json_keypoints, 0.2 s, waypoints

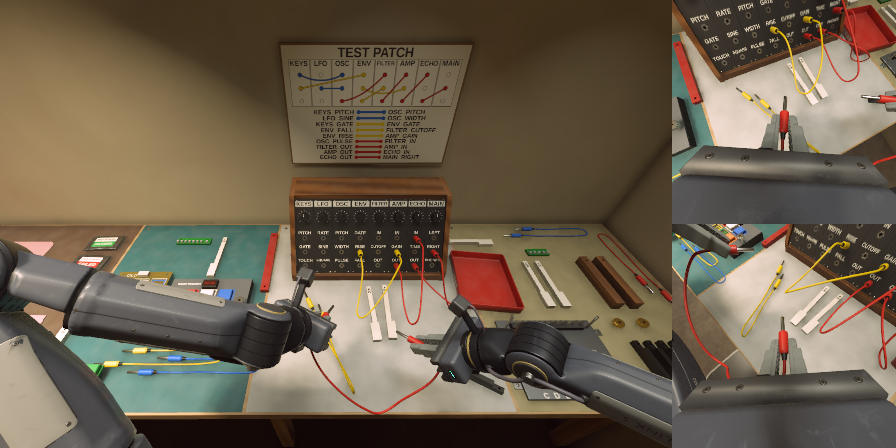R 345 -171 154, 42 52 -74, 77 -63 0, 12. L 389 30 179, 56 -32 -77, -50 -87 0, 12. Base. Head 0 42. Camera 55 -1 746, 74 0 -67, 0 -100 0
{"right": {"points": [294.4, -233.9, 242.9, 332.9, -161.2, 154.0, 357.7, -181.6, 153.9]}, "left": {"points": [321.8, 67.9, 271.1, 380.8, 15.6, 179.2, 396.8, 43.4, 179.3]}, "base": [0.0, 0.0, 0.000], "head": [-0.002, 0.733]}

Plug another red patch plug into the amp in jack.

{"right": {"points": [281.1, -241.8, 224.2, 313.4, -163.1, 139.0, 331.2, -173.1, 138.9]}, "left": {"points": [322.1, 68.0, 271.4, 384.2, 21.2, 179.4, 394.1, 38.5, 179.5]}, "base": [0.1, 0.0, 0.000], "head": [-0.004, 0.733]}
